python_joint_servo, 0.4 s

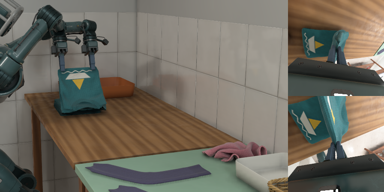R joints 139 2 -111 93 -44 95 -104, 347 -10 203, -1 -34 -94, -1 -94 34, 7. L joints 118 17 -100 75 -53 79 55, 494 -11 203, -1 -34 -94, -2 -94 34, 7. Torso joints 252. Base. Camera -80 -2265 562, 34 92 -21, 94 -35 1
right.servo_j([2.433, 0.032, -1.936, 1.618, -0.773, 1.657, -1.822])
right.gripper.move(0.007)
left.servo_j([2.055, 0.297, -1.754, 1.316, -0.917, 1.370, 0.967])
left.gripper.move(0.007)
torso.move(0.252)
base.move(0.000, 0.000, 0.000)

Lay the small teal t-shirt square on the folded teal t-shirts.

right.servo_j([2.387, -0.072, -1.957, 1.572, -0.774, 1.596, -1.782])
right.gripper.move(0.006)
left.servo_j([2.019, 0.397, -1.783, 1.425, -0.956, 1.319, 0.951])
left.gripper.move(0.006)
